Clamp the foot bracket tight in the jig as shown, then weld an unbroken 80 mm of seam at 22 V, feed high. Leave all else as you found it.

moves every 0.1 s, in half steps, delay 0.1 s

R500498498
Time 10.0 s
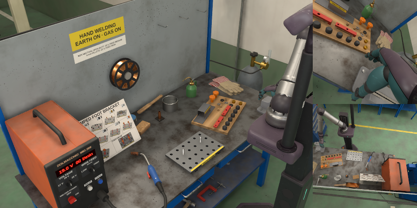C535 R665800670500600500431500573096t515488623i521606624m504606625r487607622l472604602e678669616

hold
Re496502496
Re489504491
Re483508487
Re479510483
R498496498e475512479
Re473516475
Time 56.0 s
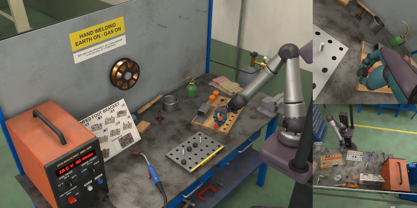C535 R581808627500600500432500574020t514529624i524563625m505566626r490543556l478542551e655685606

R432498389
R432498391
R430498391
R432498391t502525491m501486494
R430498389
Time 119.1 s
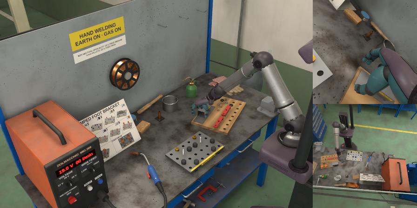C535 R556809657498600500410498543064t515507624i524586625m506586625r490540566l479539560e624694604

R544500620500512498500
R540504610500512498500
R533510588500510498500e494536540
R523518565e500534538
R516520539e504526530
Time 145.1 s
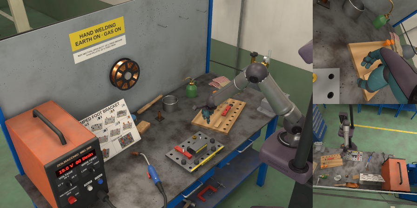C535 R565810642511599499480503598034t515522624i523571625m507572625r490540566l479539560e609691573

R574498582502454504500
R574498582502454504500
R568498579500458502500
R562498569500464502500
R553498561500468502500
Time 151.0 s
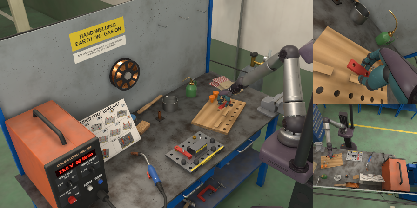C535 R596809677505600505427500569018t515531624i524564625m507564625r490543556l478541551e658691615

R470492456502534500500
R468492454502534500500
R465494452500538498500
R463496448500540498500
R459496442500542498500e396516391
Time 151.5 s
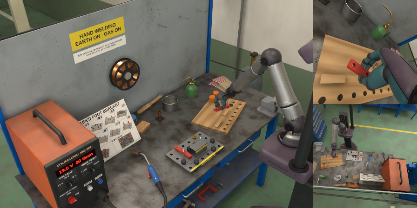C535 R589808667506600503448500585018t515531624i524564625m507564625r490543556l478541551e629686595

R457496438502544500500e408522391
R455496436502546500500e422524396
R455498436502548498500e435526407
R453496436500548498500e450526419
R455498436500548500500e458528428
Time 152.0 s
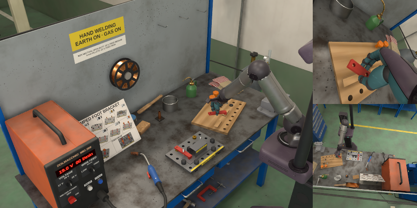C535 R579807654506600501479500598018t515531624i524564625m507564625r490543556l478541551e610690573

R455498436500546500500
R457498436500546500500
R457498436500546498500
R457498436498548500500
R457498436498548500500
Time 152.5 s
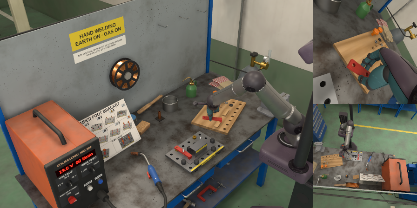C535 R569807640506600499514500599018t515531624i524564625m507564625r490543556l478541551e602696559

R457498436498546500500
R457498436500546500500
R457498436500546500500
R459500440498548500500
R461502444498546500500
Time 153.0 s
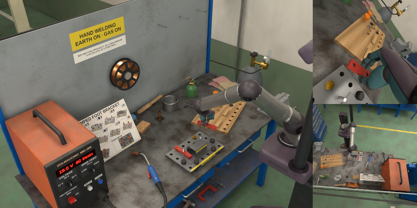C535 R558807626505600497548500588018t515531624i524564625m507564625r490543556l478541551e596703552

R467508452498542500500
R472516457498536500500
R478526467498526500500
R485536477
R493530486
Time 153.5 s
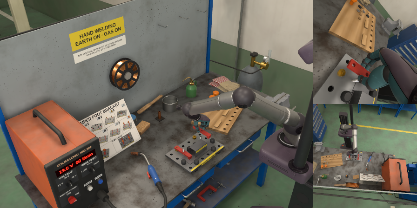C535 R551810616504600495572501569018t515531624i524564625m507564625r490543556l478541551e590711551

hold
R502504498
hold
hold
hold
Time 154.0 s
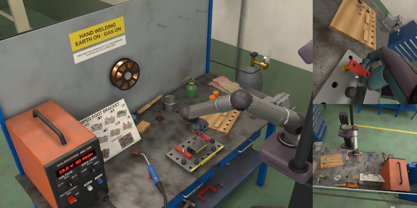C535 R549815614504600494573501568018t515531624i524564625m507564625r490543556l478541551e588714551

hold
hold
R504496500
R506496502
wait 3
R500500500498500496500
R498502500496500492500
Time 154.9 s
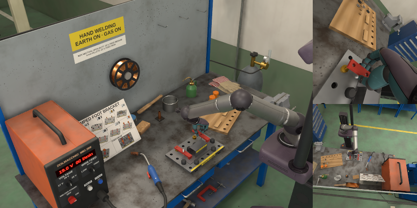C535 R550815614504600494573501568018t515531624i524564625m507564625r490543556l478541551e588714551

R498506500495502490500
R498506500496502492500
R500508500
R502512498
R502514500
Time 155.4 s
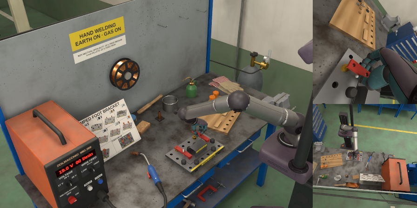C535 R549816614509599491574499567018t515531624i524564625m507564625r490543556l478541551e586717553

R502518500
R502518500
R502520498t505531487m499483492
hold
hold
